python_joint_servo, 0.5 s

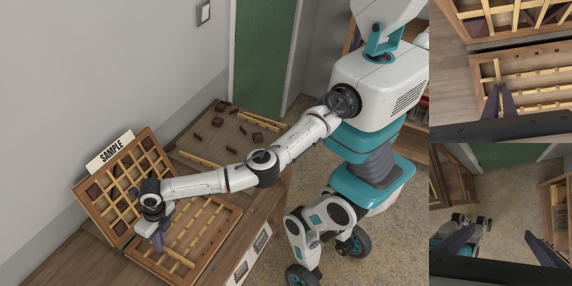R joints -2 116 32 122 -52 99 -137, 297 -326 317, 0 0 -100, 0 -100 0, 128. L joints 116 100 -124 43 -87 81 -37, 174 807 46, 0 0 -100, 32 -95 0, 9. Torso joints 329. Base. Camera -425 1073 1070, 57 -46 -68, -63 -78 0
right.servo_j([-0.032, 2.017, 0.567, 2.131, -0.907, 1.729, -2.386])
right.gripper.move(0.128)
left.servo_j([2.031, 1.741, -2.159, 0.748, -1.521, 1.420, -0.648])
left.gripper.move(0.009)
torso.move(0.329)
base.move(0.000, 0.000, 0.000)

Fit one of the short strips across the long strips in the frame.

right.servo_j([-0.032, 2.016, 0.566, 2.131, -0.908, 1.729, -2.387])
left.servo_j([2.026, 1.746, -2.167, 0.760, -1.515, 1.408, -0.641])
left.gripper.move(0.000)
